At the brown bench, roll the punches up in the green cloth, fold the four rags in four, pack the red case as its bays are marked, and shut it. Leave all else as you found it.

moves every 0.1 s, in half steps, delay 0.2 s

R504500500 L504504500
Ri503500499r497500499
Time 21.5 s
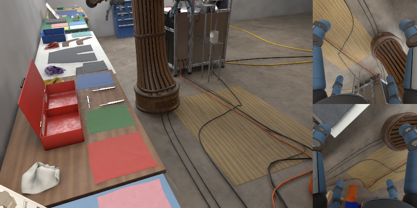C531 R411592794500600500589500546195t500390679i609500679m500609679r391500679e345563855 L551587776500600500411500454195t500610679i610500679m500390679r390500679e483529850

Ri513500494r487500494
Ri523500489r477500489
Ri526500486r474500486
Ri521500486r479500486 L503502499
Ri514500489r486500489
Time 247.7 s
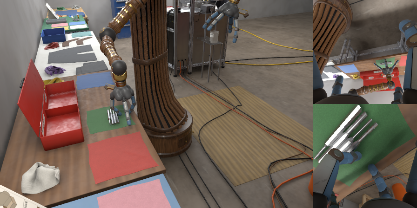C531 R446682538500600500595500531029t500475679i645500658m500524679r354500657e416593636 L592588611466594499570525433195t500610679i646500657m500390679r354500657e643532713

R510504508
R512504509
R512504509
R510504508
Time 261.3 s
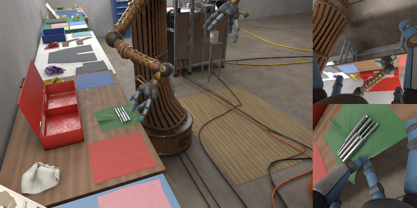C531 R464678543439576478572565526000t500491683i621500675m501505681r383500677e428594621 L592588611466594499570525433195t500610679i646500657m500390679r354500657e643532713

R481476495507500475500i498500501
R479476494508500478500
R479476494508500478500
R479476494509500476500
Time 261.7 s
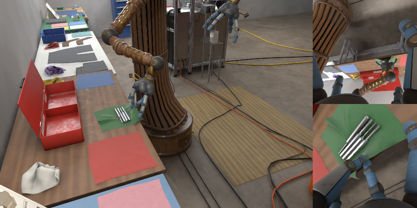C531 R461673542452586482581551529000t500491683i616500677m501505681r385500677e421591625 L592588611466594499570525433195t500610679i646500657m500390679r354500657e643532713

R474480495510500474500
R470486493510498474500
R469488493510498474500e489498519
R471486491511498472500e500514522
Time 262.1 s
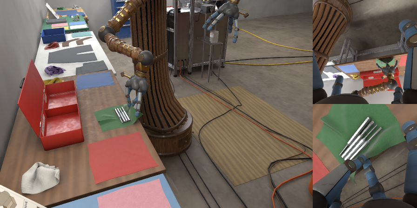C531 R457669540468594489588534533000t500491683i616500677m501504681r384500677e415588630 L592589611466594499570525433195t500610679i646500657m500390679r354500657e643532713

R470488493511500472500e508522520
R472488494507500475500e505512510
R482492496504500484500e502502501
hold
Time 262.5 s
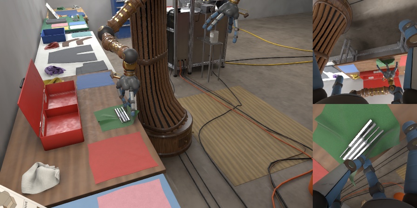C531 R452667538486599495592515536000t500490683i616500677m502504681r384500677e414590635 L592589611466594499570525433195t500610679i646500657m500390679r354500657e643533713

hold
R500496504
hold
hold
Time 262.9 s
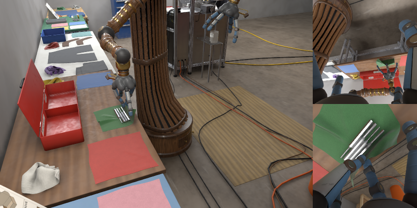C531 R449666537495600498593505536000t500490683i616500677m502504681r384500677e414590636 L592589611466594499570525433195t500610679i646500657m500390679r354500657e643532713

hold
hold
hold
hold
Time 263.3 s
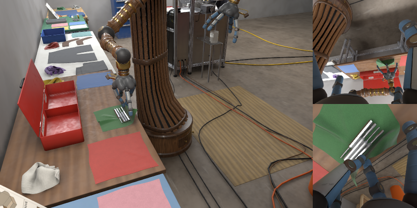C531 R449666537495600498593505536000t500490683i616500677m502504681r384500677e414590636 L592588611466594499570525433195t500610679i646500657m500390679r354500657e643532713

hold
hold
hold
R494496500503488493500
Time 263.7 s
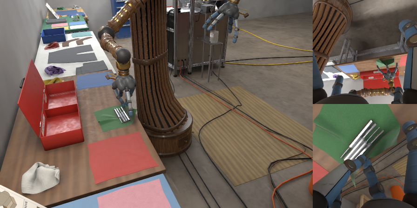C531 R449666537495600498593506536000t500490683i616500677m502504681r384500677e414590636 L592589611466594499570525433195t500610679i646500657m500390679r354500657e643532713

R486496497504478484500
R483494494503476482500
R485494494503476482500
R485494494504476484500
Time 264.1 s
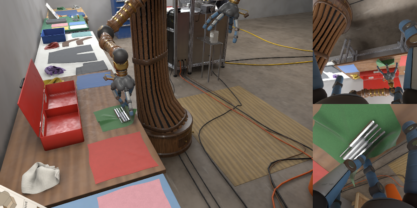C531 R448666537500600500590500543000t500490683i616500677m502504681r384500677e413589636 L593589611466594499570525433195t500610679i646500657m500390679r354500657e643532713

R485494494504476484500
R485494494504476482500
R484496496503478482500
R484500496500478483500
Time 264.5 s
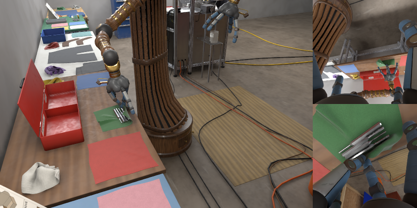C531 R446665535513599504580488559000t500490683i616500677m502504681r384500677e411586634 L592588611466594499570525433195t500610679i646500657m500390679r354500657e643532713

R484502496499478485500
R484502496497478484500
R484502496497476484500
R484504496497476484500
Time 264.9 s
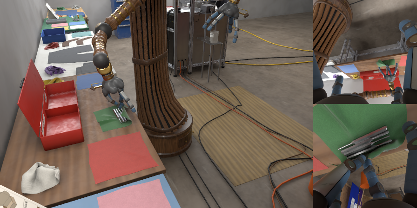C531 R443666534524597508566477571000t500490683i616500677m502504681r384500677e411584631 L592588611466594499570525433195t500610679i646500657m500390679r354500657e643532713

R486504497497480484500
R492500499499488491500
hold
hold
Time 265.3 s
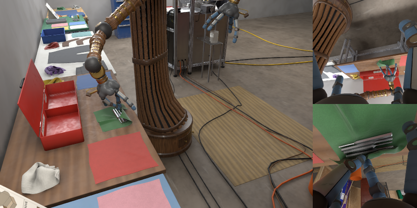C531 R440667532534593512549471582000t500490683i616500677m503504681r384500677e412583627 L592589611466594499570525433195t500610679i646500657m500390679r354500657e643532713

hold
hold
hold
hold
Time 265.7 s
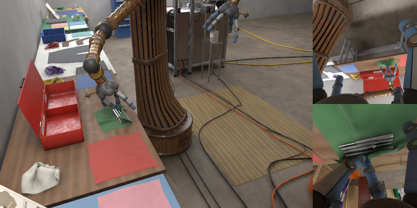C531 R440667532535593513548471583000t500490683i616500677m503504681r384500677e412582627 L593588611466594499570525433195t500610679i646500657m500390679r354500657e643532713

R495504502505510498500
R491508501510520497500
R489508500511524500500
R489506500511524500500
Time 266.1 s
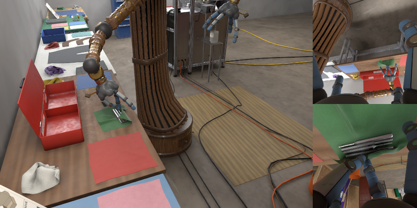C531 R439667532536592513550469581000t500490683i616500677m503504681r384500677e413582626 L592588611466594499570525433195t500610679i646500657m500390679r354500657e643532713

R489506500511524500500
R489508500511524500500
R489508500511522500500
R489508500511522500500
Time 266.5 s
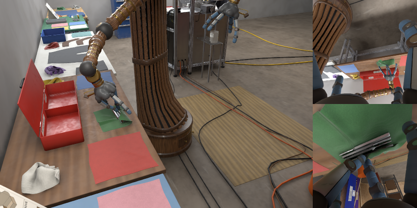C531 R437670532539591514563462567000t500490683i616500677m502504681r384500677e414582624 L592589611466594499570525433195t500610679i646500657m500390679r354500657e643532713

R489508500510520502500
R489512500508516501500
R489512500506514500500
R489512500508516501500
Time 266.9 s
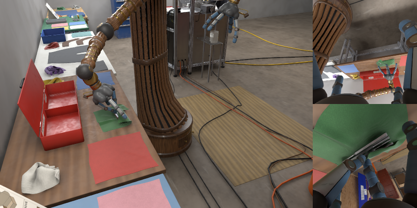C531 R435672531541590515574457552000t500490683i616500677m502504681r384500677e416582622 L592589611466594499570525433195t500610679i646500657m500390679r354500657e643532713

R489512500508516501500
R491512501506514500500
R495506502
hold
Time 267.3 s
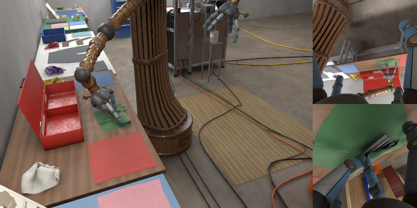C531 R433675531543589516578454542000t500490683i616500677m502504681r384500677e418582618 L592588611466594499570525433195t500610679i646500657m500390679r354500657e643532713

R499496502500500500500
hold
R500498504
R500498504
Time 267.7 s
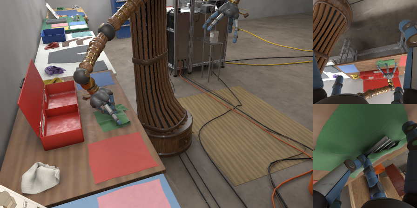C531 R432677530544588516580453537000t500490683i616500677m502504681r384500677e419582618 L592588611466594499570525433195t500610679i646500657m500390679r354500657e643532713

Rt500523487
Rt500516491i508500496m498483491r492500496
R499498502t500506494i519500489m498497495r483500491
Rt500499496i522500486m498504498r475500485
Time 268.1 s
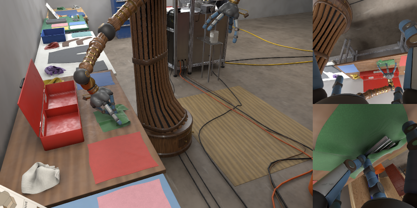C531 R433677530544588516580453537000t500490683i616500677m502504681r384500677e419582618 L592589611466594499570525433195t500610679i646500657m500390679r354500657e643532713

Rt500495498i519500487m498510498r483500489
R499496504t500498497i512500491m497510498r486500489
Ri508500494m498508499
Rt500501499i505500496m500502500
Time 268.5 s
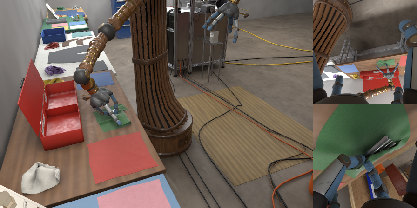C531 R433677530544588516580453537003t500487680i640500662m501510679r361500663e419582617 L592589611466594499570525433195t500610679i646500657m500390679r354500657e643532713

Rt500498500m500501500
Rm501500501
Rt500496500m500503500
R499496502t500496500
Rm500503500
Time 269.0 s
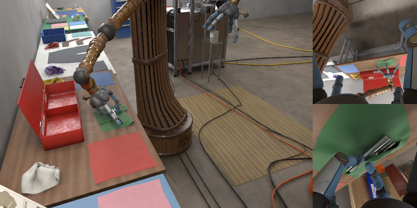C531 R432677530544588516580453537010t500485678i646500658m500515679r354500658e419582618 L592588611466594499570525433195t500610679i646500657m500390679r354500657e643532713

hold
R499498504t500497500m500504500
Rm500503500
R499494504500502500500t500497500m500503500
R497478503499504508500t500496500m500504500
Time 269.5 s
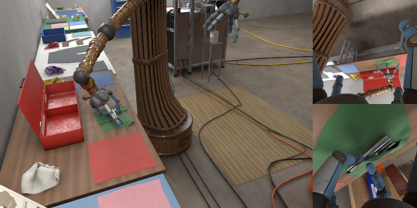C531 R432677530544588516580453537018t500481678i646500658m500519679r354500658e419582617 L592588611466594499570525433195t500610679i646500657m500390679r354500657e643532713

R494462504497506514500
R493454506496508518500t500495500m500506500e476498530
R495458507498508516500
R497474503498506510500
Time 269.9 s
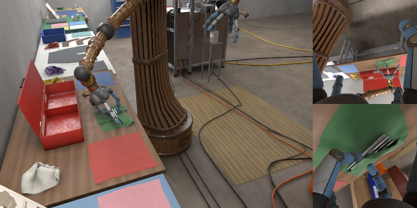C531 R431673530539591514584458535027t500477678i646500658m500523678r354500658e416582621 L592589611466594499570525433195t500610679i646500657m500390679r354500657e643532713

hold
hold
R501498503
R502496505500502500500t500499500m500501500
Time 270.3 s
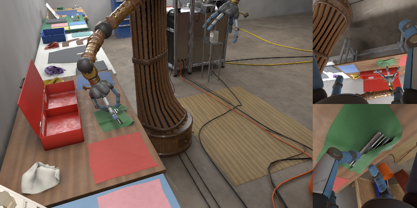C531 R430667530532594511588466532034t500473678i646500658m500527678r354500658e413581626 L593588611466594499570525433195t500610679i646500657m500390679r354500657e643532713

R506496513500512504500
R509496521500524511500t500498500m500502500
R512496524501532513500
R514496525501534513500t500498500m500502500
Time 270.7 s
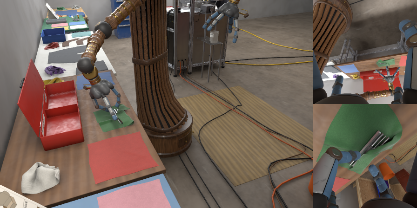C531 R431667531531594510590467528036t500472678i646500658m500528678r354500658e412582627 L592589611466594499570525433195t500610679i646500657m500390679r354500657e643532713

R515498523501532513500
R513498522501530513500t500498500m500502500
R513496522501532513500
R513496522502532511500t500498500m500502500
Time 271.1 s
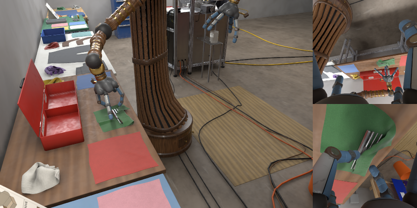C531 R434667535523597504597477505040t500470678i646500658m500530678r354500658e410586636 L592588611466594499570525433195t500610679i646500657m500390679r354500657e643532713

R515498523502532511500
R515498523501532513500t500498500m500502500
R512498524501530513500e512522513
R513496522501530513500m500502500
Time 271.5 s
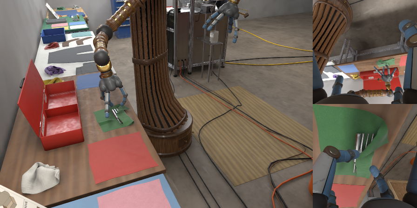C531 R437667539514599501597487480044t500468678i646500658m500532678r354500658e410590642 L592588611466594499570525433195t500610679i646500657m500390679r354500657e643532713

R513498522501532513500
R513498522502532511500
R514504520502532507500
R510510519501530503500
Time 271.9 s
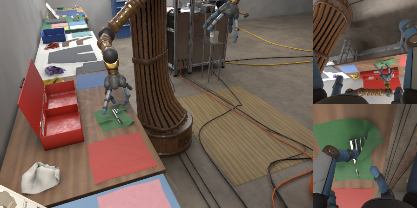C531 R439667544503600499590497457047t500467678i646500658m500534678r354500658e412594646 L593588611466594499570525433195t500610679i646500657m500390679r354500657e643532713

R508512518502530501500
R508512518500530500500
R510512519500530500500
R510512519500530500500
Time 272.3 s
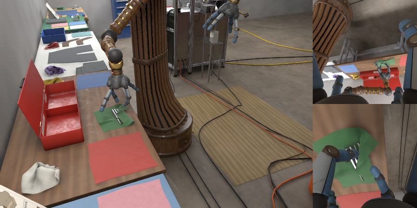C531 R442669547500600500578500437047t500467678i646500658m500534679r354500658e416599649 L592588611466594499570525433195t500610679i646500657m500390679r354500657e643532713

R511510517500530500500
R508512518500530500500
R508512518500530500500
R509510516500528500500
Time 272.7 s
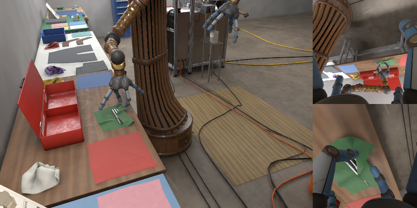C531 R444671550500600500563500422047t500467678i646500658m500534679r354500658e420604653 L592588611466594499570525433195t500610679i646500657m500390679r354500657e643532713

R507506511500518500500
hold
hold
hold
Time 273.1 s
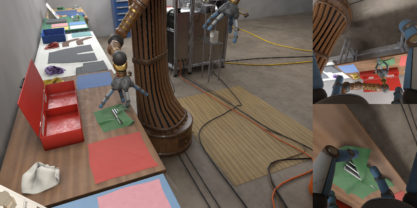C531 R446674553500600500544500410047t500467678i646500658m500534679r354500658e424608656 L593588611466594499570525433195t500610679i646500657m500390679r354500657e643532713

R500518511
R501536515t500499500
R500530513t500502499i498500502m500496498r502500502
R500514506t500500501i500500499m500499500r499500500
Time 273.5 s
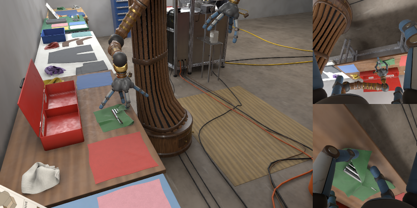C531 R446677555500600500544500410047t500467678i646500658m500534679r354500658e425609657 L592589611466594499570525433195t500610679i646500657m500390679r354500657e643532713

R499506504t500502499i499500501m500497499r501500501
R499504502t500504498i495500504m500494498r503500503
R499502502t500499500i501500499m500501501r500500499
Rr498500498
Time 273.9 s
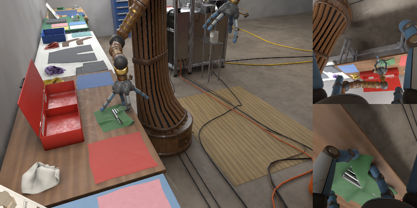C531 R446681555500600500544500410044t500468678i645500658m500531678r355500659e426610658 L593588611466594499570525433195t500610679i646500657m500390679r354500657e643532713

Rt500497502
Rm500501501
Rt500505498i498500502m500492497r502500502
Rt500502500i501500500m500498500r499500500
Rt500503499i500500501m500496498r501500500
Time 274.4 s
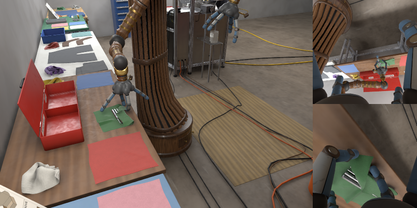C531 R446681555500600500544500410046t500467679i646500657m500533679r354500658e426610658 L592588611466594499570525433195t500610679i646500657m500390679r354500657e643532713

Rt500507497i494500505m500491496r503500503
Rt500511495m500485493r508500506
Rt500510495i490500508m500485493r508500506
Rt500507497i494500504m500490495r508500506
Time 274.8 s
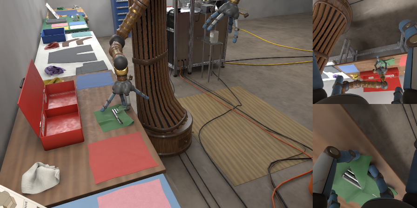C531 R446681555500600500544500410035t500472677i644500659m500526676r358500661e426610658 L592588611466594499570525433195t500610679i646500657m500390679r354500657e643532713

Rt500504499i496500503m500494498r508500506
Ri499500501r508500505
Rt500502500i501500499m500498500r508500505
Rt500491506i517500486m500514509r484500488
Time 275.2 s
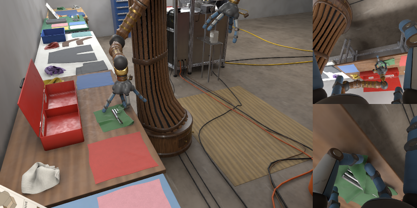C531 R446681555500600500544500410009t500483672i629500671m500511670r367500668e426610658 L592588611466594499570525433195t500610679i646500657m500390679r354500657e643532713

Rt500492506m500513508
Rt500500502i509500492m500502503r489500492
Rt500502502i505500496m500503503r495500495
Rt500504500m500499500r498500498
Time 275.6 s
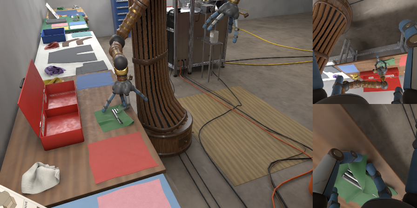C531 R446681555500600500544500410023t500477677i641500662m500520676r359500662e426610658 L592588611466594499570525433195t500610679i646500657m500390679r354500657e643532713

Rt500508497i496500503m500493496r503500502
Rt500500501i500500499m500500501r498500499
Ri502500498
Rt500495502i504500497
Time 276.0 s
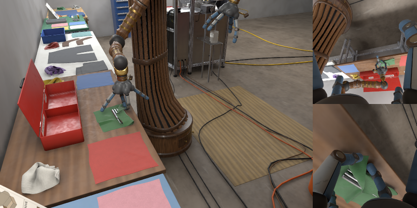C531 R446681555500600500544500410017t500482677i644500659m500518676r356500659e426610658 L592588611466594499570525433195t500610679i646500657m500390679r354500657e643532713

Rm500502501
hold
hold
hold
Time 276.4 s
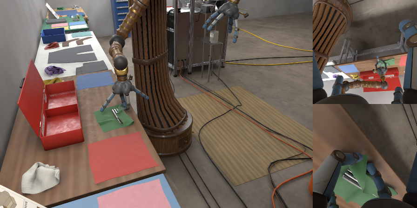C531 R446681555500600500544500410021t500479679i646500657m500520679r354500658e426610658 L592588611466594499570525433195t500610679i646500657m500390679r354500657e643532713

Rt500502499m500497499
Rt500507497i497500502m500490495r504500503
Rt500511494i493500506m500484491r507500506
Rt500511494i492500506m500484491r508500506
Ri492500506m500489494r508500506
Rt500504498i492500506r508500506
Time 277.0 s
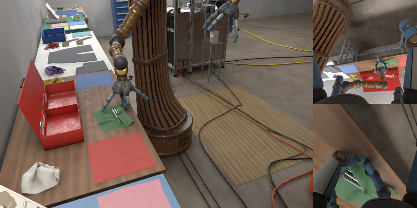C531 R446681555500600500544500410001t500488674i642500661m500509673r359500662e426610658 L592588611466594499570525433195t500610679i646500657m500390679r354500657e643532713

Rt500494506i509500493m500511508r491500493
Rt500495503i508500494m500506504r491500493
Rt500494504i509500492m500510506r491500492
Rt500498502m500505503
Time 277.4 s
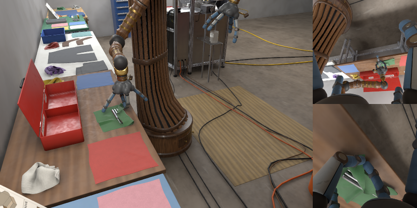C531 R446681555500600500544500410003t500487677i640500663m500510675r360500663e426610658 L592588611466594499570525433195t500610679i646500657m500390679r354500657e643532713

Rt500499501m500504502r498500498
Rt500504498i499500501m500495498r501500501
Rt500502500i501500500m500499500r499500500
Rt500503499i499500501m500496498r501500501
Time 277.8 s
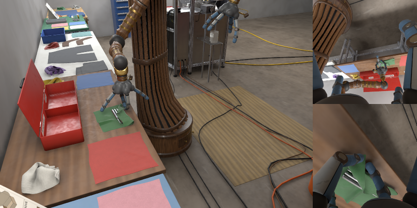C531 R446681555500600500544500410012t500484678i645500658m500516678r355500658e426610658 L592588611466594499570525433195t500610679i646500657m500390679r354500657e643532713

Rt500507496i494500505m500490494r506500505
Rt500512493i492500506m500483490r508500506
Ri492500506r508500506
Ri492500506r508500506
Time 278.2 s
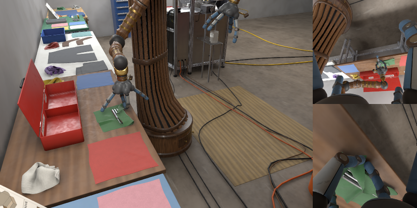C531 R446681555500600500544500410000t500490675i642500661m500508674r358500661e426610658 L592588611466594499570525433195t500610679i646500657m500390679r354500657e643532713

Rt500495504i508500494m500507505r492500494
Rt500496502i509500493m500505503r491500493
Rt500503499i503500498m500496498r497500498
Rt500499501i503500497m500502502r497500497
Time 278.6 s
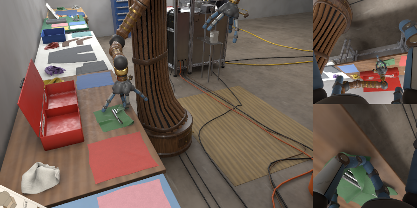C531 R446681555500600500544500410000t500489677i641500662m500508676r359500662e426610658 L592588611466594499570525433195t500610679i646500657m500390679r354500657e643532713

Rt500504499i499500501m500496498r501500501
Rt500508495i495500504m500489493r505500504
Rt500511493i492500506m500484490r508500506
Ri492500506r508500506
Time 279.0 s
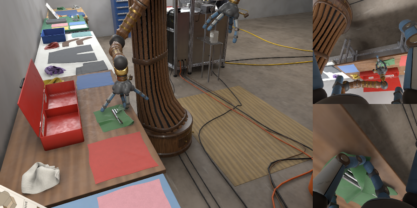C531 R446681555500600500544500410000t500491677i643500660m500508676r357500660e426610658 L592588611466594499570525433195t500610679i646500657m500390679r354500657e643532713

Ri492500506m500487492r508500506
Rt500497503i510500492m500505504r490500492
Rt500499503m500502504
Rt500501502
